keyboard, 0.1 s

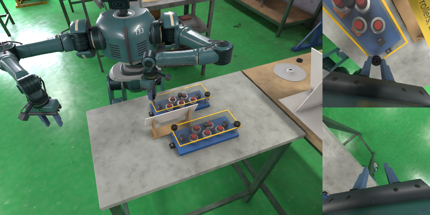R -473 664 564, 1 100 -1, -100 1 4, 45. L -68 707 766, 0 100 0, -53 0 -85, 25. Base. Camera 1656, -2 72 69, 100 3 0

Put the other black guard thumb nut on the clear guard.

L> e12 x6
